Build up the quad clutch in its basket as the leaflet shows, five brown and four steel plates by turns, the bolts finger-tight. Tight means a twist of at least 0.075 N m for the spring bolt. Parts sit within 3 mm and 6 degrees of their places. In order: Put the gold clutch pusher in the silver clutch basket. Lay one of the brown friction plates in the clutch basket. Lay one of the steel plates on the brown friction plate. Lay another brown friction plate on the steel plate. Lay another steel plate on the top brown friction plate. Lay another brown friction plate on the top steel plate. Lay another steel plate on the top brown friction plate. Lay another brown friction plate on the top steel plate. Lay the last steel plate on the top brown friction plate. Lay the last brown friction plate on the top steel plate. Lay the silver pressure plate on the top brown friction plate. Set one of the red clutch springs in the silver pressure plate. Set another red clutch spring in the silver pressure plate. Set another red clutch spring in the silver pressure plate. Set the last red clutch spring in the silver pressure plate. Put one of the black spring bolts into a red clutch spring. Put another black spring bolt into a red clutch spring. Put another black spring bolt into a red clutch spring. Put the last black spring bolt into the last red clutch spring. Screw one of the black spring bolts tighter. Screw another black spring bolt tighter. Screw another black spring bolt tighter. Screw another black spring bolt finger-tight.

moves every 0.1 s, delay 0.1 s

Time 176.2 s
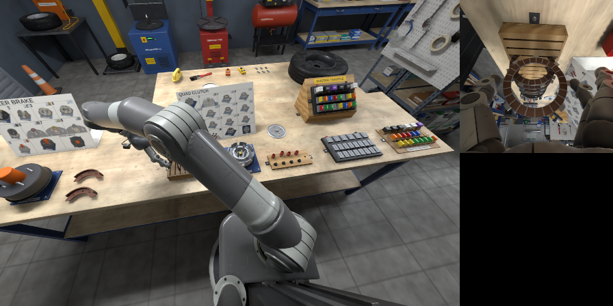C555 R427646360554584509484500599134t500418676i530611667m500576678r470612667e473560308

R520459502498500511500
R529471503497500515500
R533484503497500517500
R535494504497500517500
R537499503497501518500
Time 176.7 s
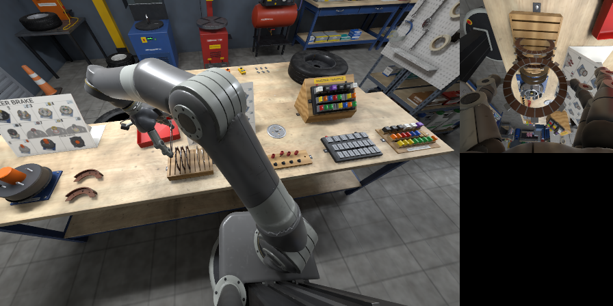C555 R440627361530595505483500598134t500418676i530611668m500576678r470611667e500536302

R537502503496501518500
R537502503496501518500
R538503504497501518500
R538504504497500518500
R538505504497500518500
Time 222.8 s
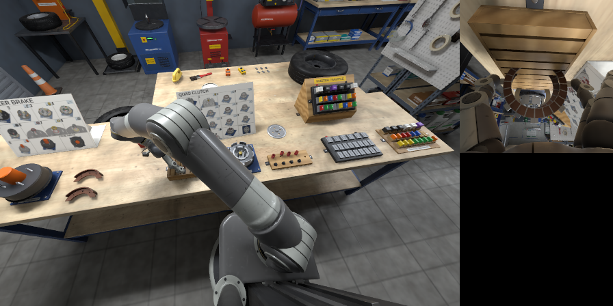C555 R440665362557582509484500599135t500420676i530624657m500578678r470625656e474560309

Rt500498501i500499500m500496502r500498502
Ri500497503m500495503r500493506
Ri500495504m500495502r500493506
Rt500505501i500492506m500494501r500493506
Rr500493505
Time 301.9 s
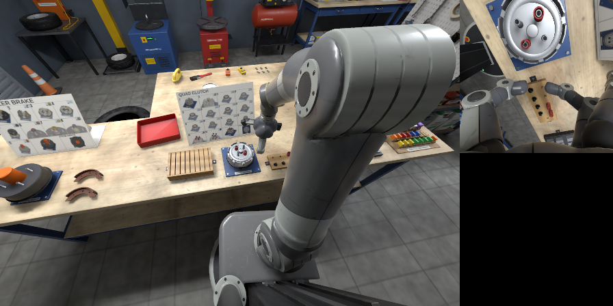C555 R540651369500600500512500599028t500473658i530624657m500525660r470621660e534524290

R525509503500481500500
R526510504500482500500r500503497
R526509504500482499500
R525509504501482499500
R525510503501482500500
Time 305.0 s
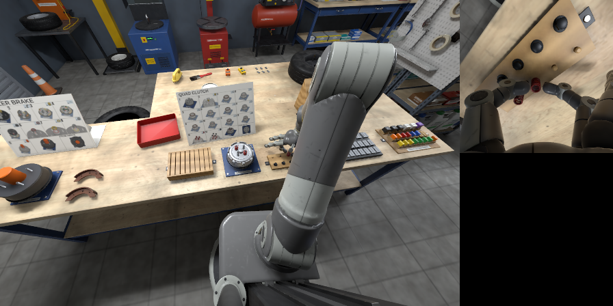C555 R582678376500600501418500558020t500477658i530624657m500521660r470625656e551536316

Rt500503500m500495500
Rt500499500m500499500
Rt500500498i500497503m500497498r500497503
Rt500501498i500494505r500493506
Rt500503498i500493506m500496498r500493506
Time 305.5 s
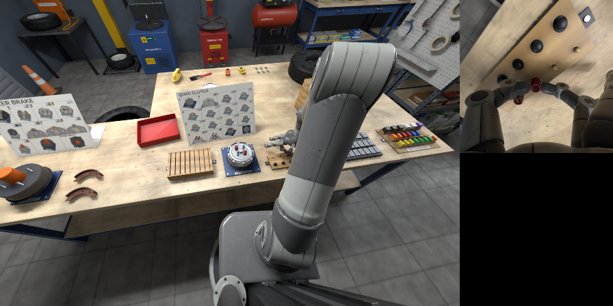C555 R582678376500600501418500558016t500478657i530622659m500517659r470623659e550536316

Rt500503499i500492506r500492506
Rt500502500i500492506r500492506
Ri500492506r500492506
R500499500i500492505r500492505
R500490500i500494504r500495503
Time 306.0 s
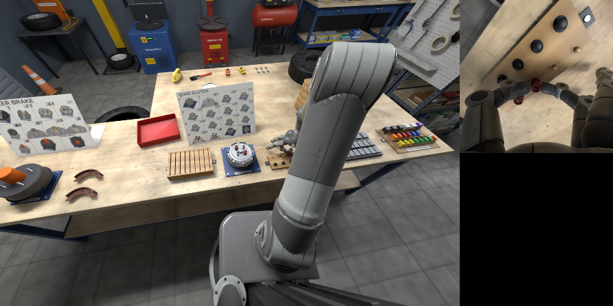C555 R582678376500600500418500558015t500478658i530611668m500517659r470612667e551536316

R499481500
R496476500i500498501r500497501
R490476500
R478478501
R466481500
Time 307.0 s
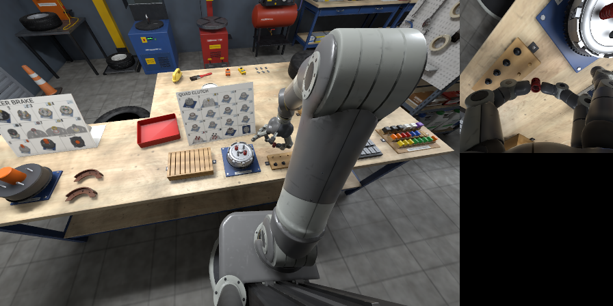C555 R552656376501600501418500558015t500478658i530605671m500517659r470605671e538526298

R453483500
R452486500
R451490500
R453497501
R459503501
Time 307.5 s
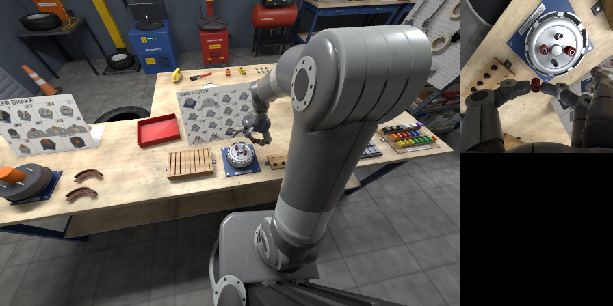C555 R526650376501600501418500558015t500478658i530605671m500517659r470605670e533525294

R474510500
R489514500
R497510500
R499503500
hold
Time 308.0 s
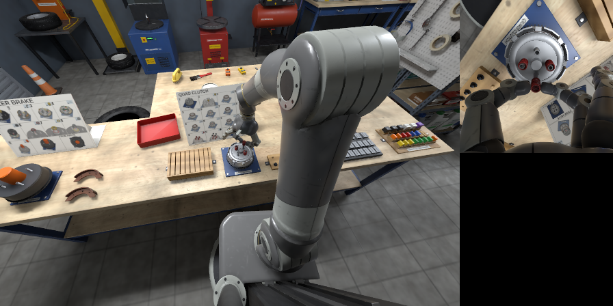C555 R518655376501600500418500558015t500478658i530606671m500517659r470605670e530527297

hold
R501504500
R501508499
R500511499
R500512500
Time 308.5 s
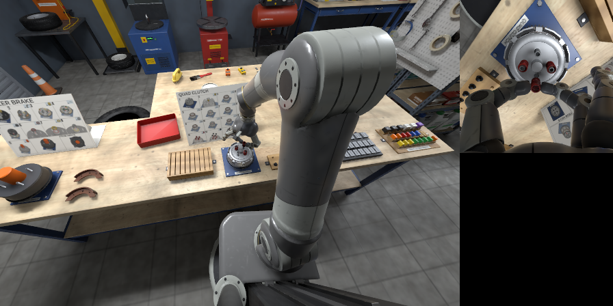C555 R518657376500600501418500558015t500478658i530606671m500517659r470605670e530527298

R500513500
R500513500
R500508500
hold
hold
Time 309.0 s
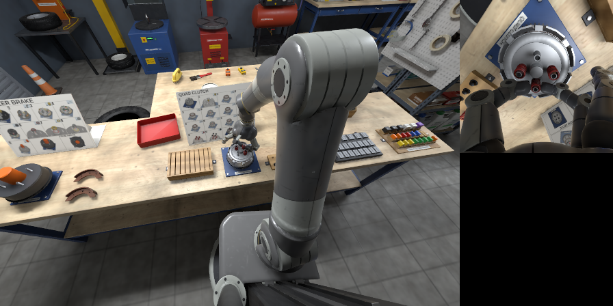C555 R518663376500600500418500558015t500478658i530606671m500517659r470605670e529528302

hold
hold
Rm500498500
Rt500500501m500499500
Rt500498500m500501500
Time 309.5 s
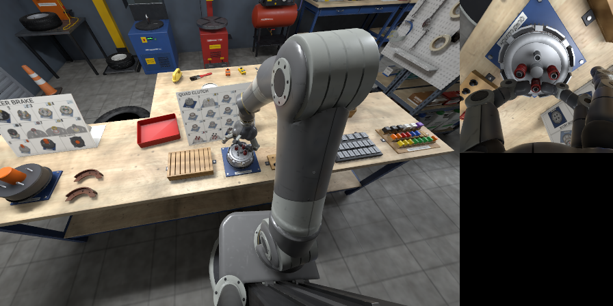C555 R518663376500600501418500558016t500478658i530606671m500517660r470605670e529528302

Rt500497500m500503500
Rt500496499m500504499
Rt500496500m500504500
Rt500498500i500509494m500504500r500510494
Ri500513491r500514491
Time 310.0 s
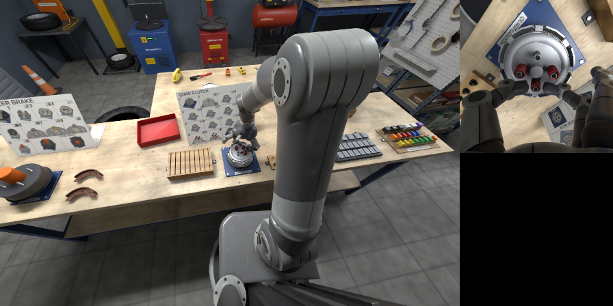C555 R518663376500600501418500558024t500474658i530606670m500521660r470605670e529528302

Ri500515490r500515490
Rm500501500r500509493
Ri500506495r500506495
hold
Ri500502498
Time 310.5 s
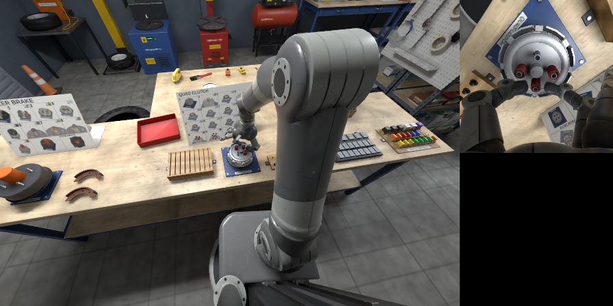C555 R518663376500600501418500558027t500474658i530623659m500524660r470623659e529528302

hold
Ri500501499r500501499
R500494500
R501483500
R507473500t500499500m500501500
R519468500
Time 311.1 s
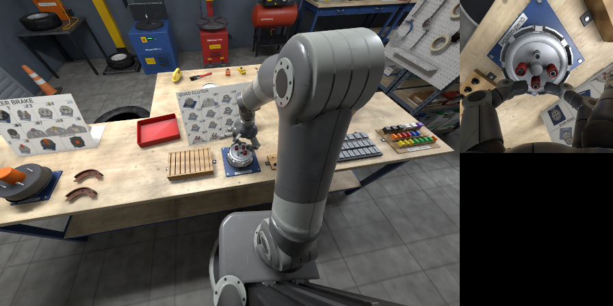C555 R519658376500600501418500558027t500474658i530624657m500524660r470624657e531527298

R533475501
R545490501
R551503501
R552510501499500500500
R552513501
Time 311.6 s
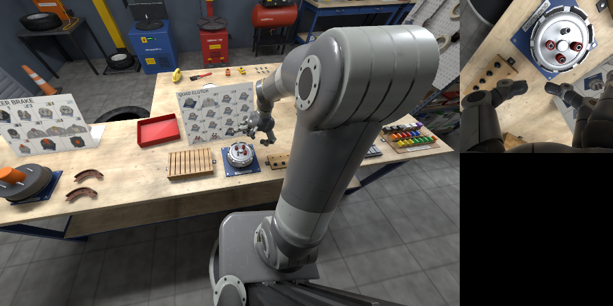C555 R540651376500600501418500558028t500473658i530624657m500525660r470624657e537525295

R551515502e508506516
R551516501
R550516501500501500500
R551515500
R551515501
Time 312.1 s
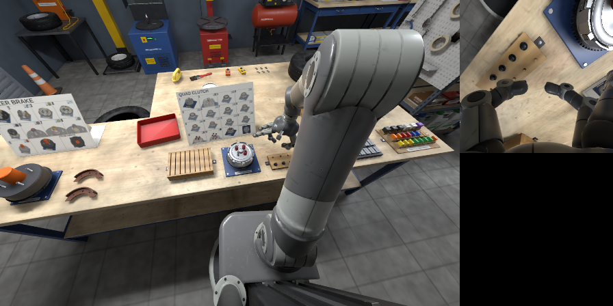C555 R566658377499600500419500558028t500473658i530624657m500525660r470624657e542528303

R549516501500500499500
R546516501
R536516500
R521517500
R508513500
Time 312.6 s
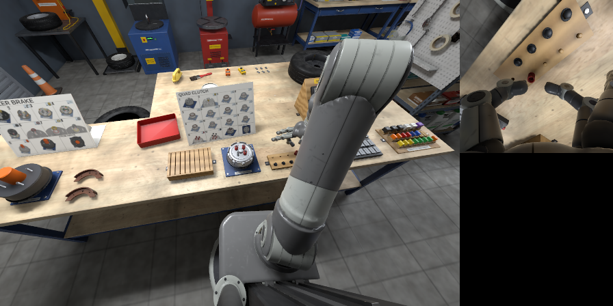C555 R591667377499600499419500558028t500473658i530624657m500525660r470624657e552535313

R502506500
hold
hold
hold
R499508501
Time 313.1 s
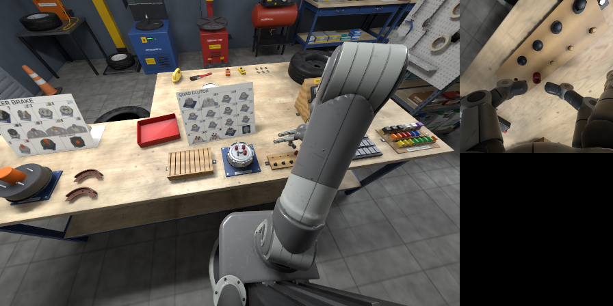C555 R593671377500600500419500558028t500473658i530624657m500525660r470624657e554536315

R499516502
R499519501
R500515500
R500508499
R500502500
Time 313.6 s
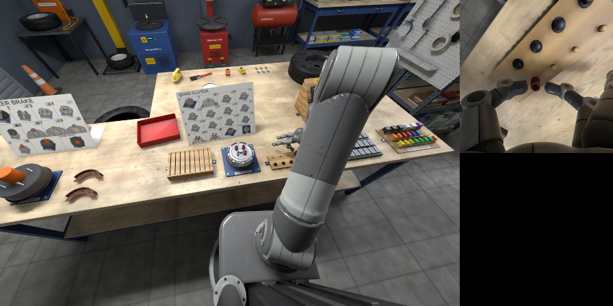C555 R593678377500600499419500558028t500473658i530624657m500525660r470624657e555539319

hold
Rt500505500m500496500
Rm500495500
Rt500505500m500495500
Rt500503500m500495500
Rt500503500m500495500
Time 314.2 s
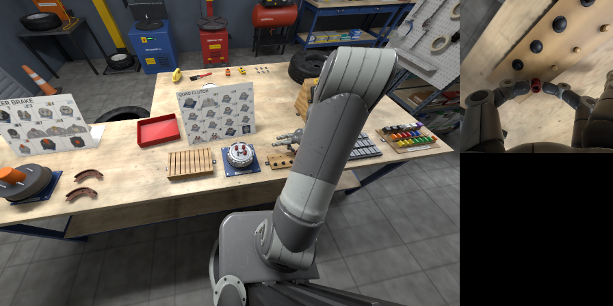C555 R593679377500600500419500558018t500478658i530624657m500519660r470624657e555539319

Rt500503500m500495500
Rt500499499m500499499
Rt500500499i500495504m500497498r500495504
Ri500493506r500493506
Rt500503499i500492506m500496498r500492506
Ri500492506r500493506
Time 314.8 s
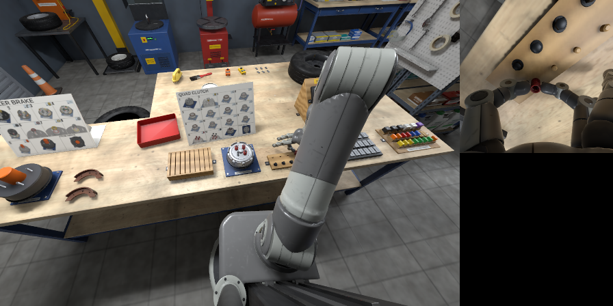C555 R593679377500600500419500558016t500478658i530619661m500517660r470619661e555539319

Ri500492506r500493505
Ri500494504r500493505
R500498500i500493505r500492505
R500489500i500494504r500494504
R499480500
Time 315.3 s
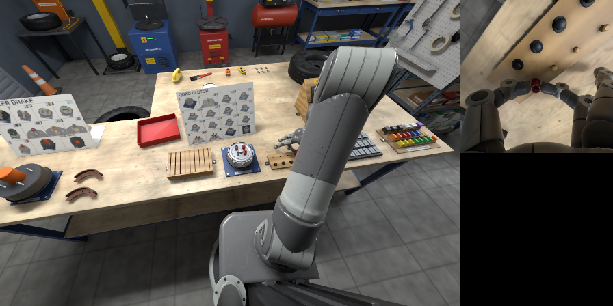C555 R593677377500600500419500558015t500479658i530608670m500517660r470608670e555538318

R494475499
R486475498
R472479496
R459483493
R451485492
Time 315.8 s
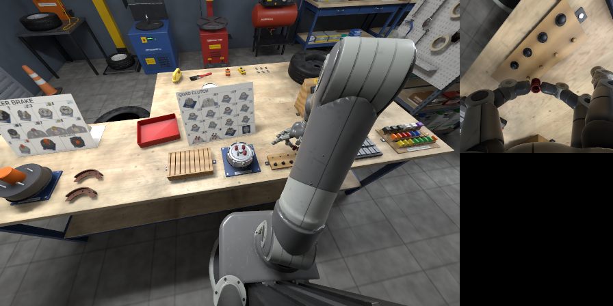C555 R584665376500600500419500558015t500479658i530606671m500517660r470606671e550533310

R449485492
R449485492
R449485492
R448485492
R449485492
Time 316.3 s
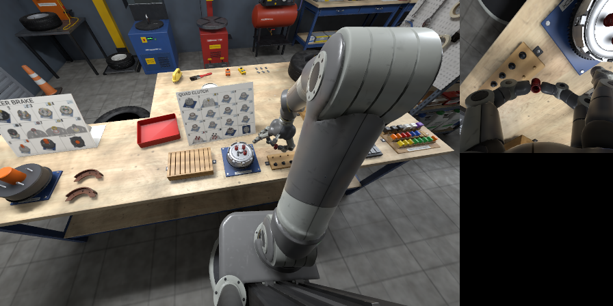C555 R556657372500600500419500558015t500479658i530606671m500517660r470606671e540526297

R449486492
R449487492
R448490492
R447494492
R449498493500499501500
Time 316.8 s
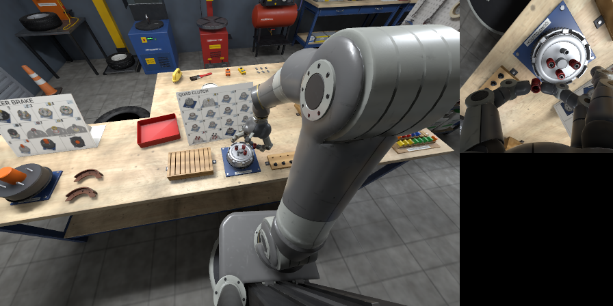C555 R524650367501600500419501558015t500479658i530606671m500517660r470606671e534523287

R454503493
R470510495
R486515498
R496511500
hold
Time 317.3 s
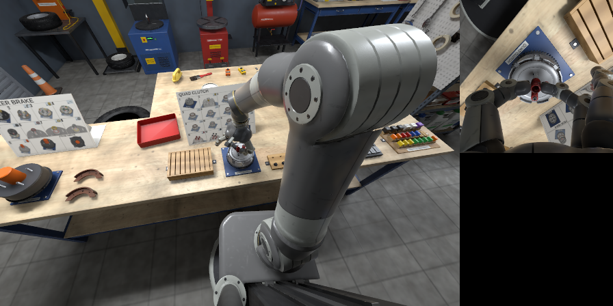C555 R510655364500600500418500558015t500479658i530606671m500517660r470606671e531524289

hold
hold
R502504500
R502508499
R501510500
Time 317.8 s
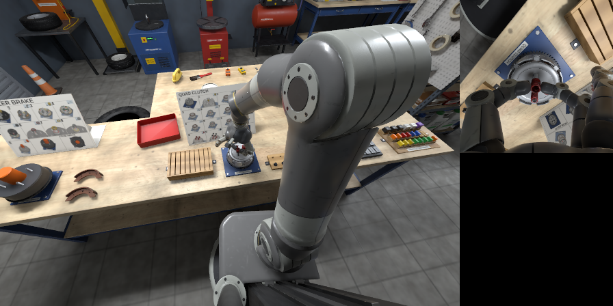C555 R510657364500600500418500558015t500479658i530606671m500517660r470606671e530524291

R500511500
R500514500
R500514500
R500508500
hold
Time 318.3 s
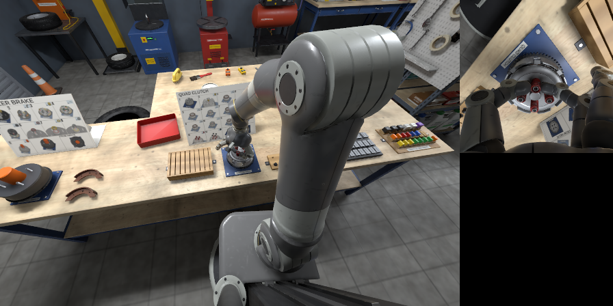C555 R510663364500600500418500558015t500479658i530606671m500517660r470606671e529526295

hold
hold
Rt500502499m500497499
Rt500501500m500499500
Rt500499500m500501500
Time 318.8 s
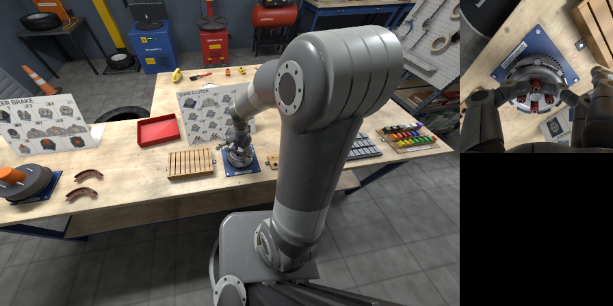C555 R510663365500600500418500558015t500479658i530606671m500517660r470606671e529526295

Rt500497500m500502500
Rt500496500m500503500
Rt500495500m500504500
Rt500497500i500506496m500505500r500506496
Ri500512492r500512492
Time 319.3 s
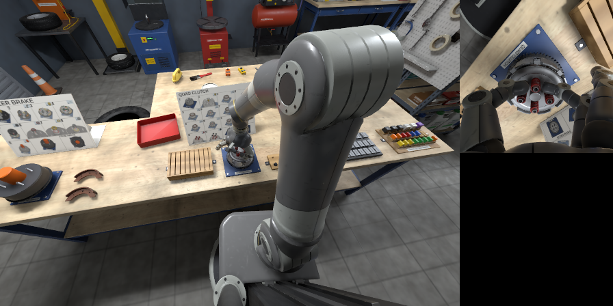C555 R510663365500600500418500558025t500474658i530607670m500522660r470607670e529526295

Ri500514490r500514490
Ri500512491r500511491
Ri500508494r500507494
Rr500505496
hold
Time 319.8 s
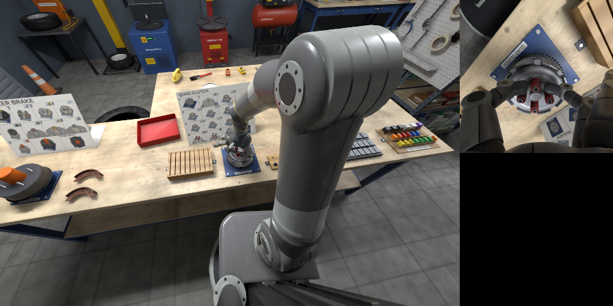C555 R510663365500600500418500558027t500473658i530623659m500524660r470624657e529526295

Ri500501499
Ri500502498
R500498500
R500488500i500503497
R502476499500501500500i500502498
R508470499500506500500t500502499m500496498r500499501
R515471498500511500500t500502500m500499500r500500499
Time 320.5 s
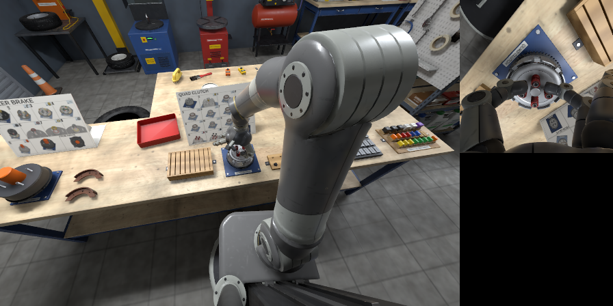C555 R511657364500600500419500558027t500473658i530622659m500524660r470625657e530524291

R521482498500515499500t500503499i500502498m500496499r500499501
R525495498500518499500t500505498i500499501m500493497r500495504
R526503498499519500500t500500501i500505496m500501501r500501499
R526506498499519500500t500499501i500505496
R526508498500519500500r500503497
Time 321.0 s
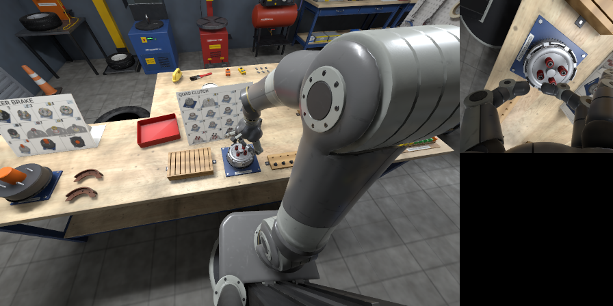C555 R522650363500600500439500579018t500477657i530621660m500518658r470621660e534522284

R526510498500519500500
R526511498500518500500
R526512498500519499500
R526512497500519499500
R526512497500518500500
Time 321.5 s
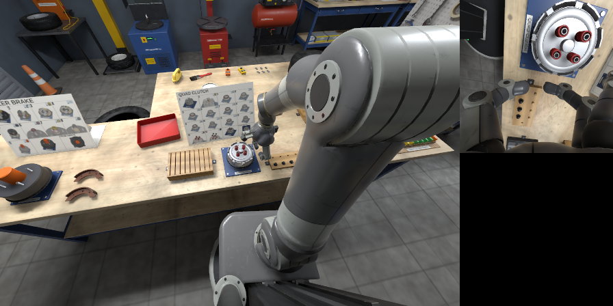C555 R536655362500600500471500596024t500475658i530625657m500522660r470624657e536523286

R526512498501518500500
R526512498500519500500
R526511498500519499500e499503510
R526512498500519499500
R526512497501518500500
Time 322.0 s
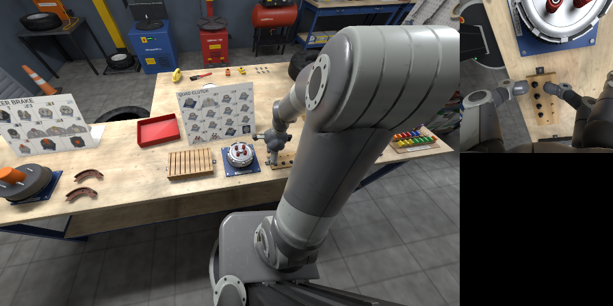C555 R551662361500600500508500600024t500475658i530625657m500522660r470624657e537524291

R525513497501517500500
R519516498500513500500
R510517499500508499500
R504511500
hold
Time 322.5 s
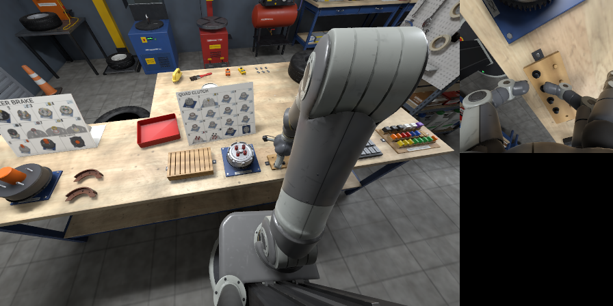C555 R562670360500600500535500594024t500475658i530625656m500522660r470624657e538527299

R500499500500500500500
hold
R500500500
R500501500
R500508500
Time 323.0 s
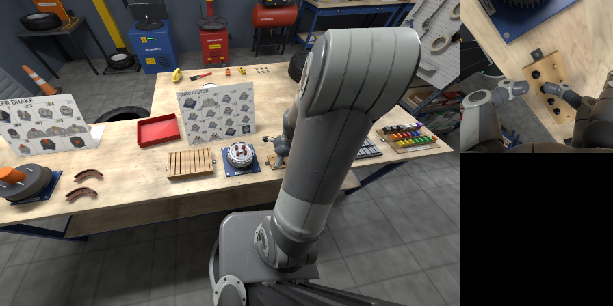C555 R562671360501600500535500594024t500475658i530625656m500522660r470624657e538527300

R500515501
R500518501500500501500
R500516500
R500513499
R500511500
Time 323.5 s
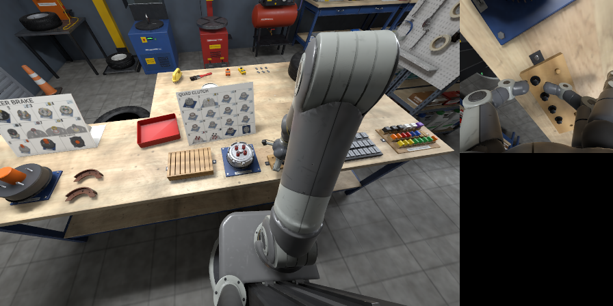C555 R562678360500600500535501594024t500475658i530625656m500522660r470624657e539530306

R500507500
hold
Rt500505500m500496500
Rt500506500
Rm500496500
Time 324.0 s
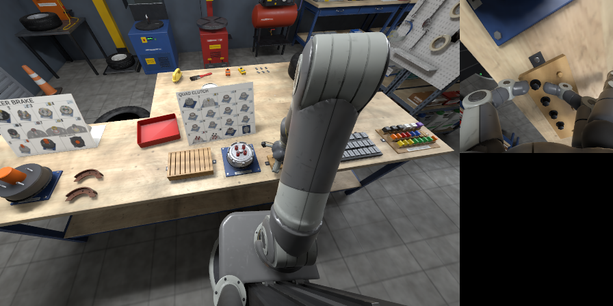C555 R562681360500600500535500594022t500476657i530625656m500522660r470624657e539531308

Rm500496501
Rt500498501m500496501
Rm500496501
Rt500500499i500499501m500499500r500500501
Rt500503499i500494505m500497498r500496504
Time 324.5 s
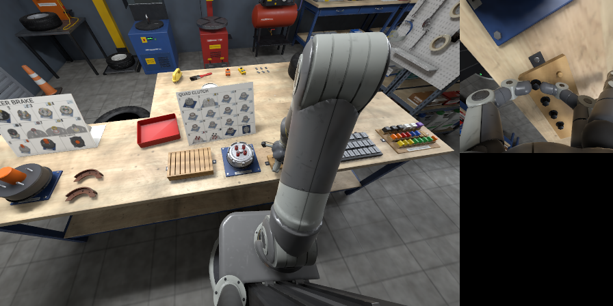C555 R562681360500600500535500594013t500479658i530625657m500516660r470624657e539531308

Ri500493506r500493506
Rt500504499i500493506m500496498r500493506
Rt500503499i500492506r500492506
Ri500492506r500492506
Ri500492506r500492506
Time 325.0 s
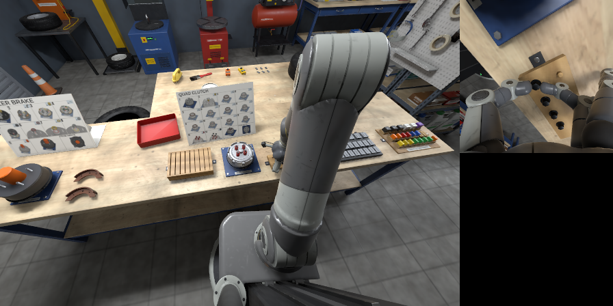C555 R562681360500600500535500594013t500480657i530617664m500517659r470617663e539531308

R500499500i500492505r500492505
R500491500r500493504
R499481500
R496474501i500496502r500495503
R490473503500501500500i500495502r500495503
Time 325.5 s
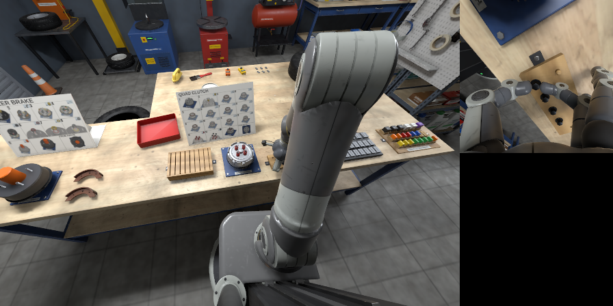C555 R562675360500600500535500594013t500480657i530605671m500516660r470605671e538528302

R477475507500504500500
R465476509499505500500
R458476511499505500500
R456476512500506500500
R455476511500506500500
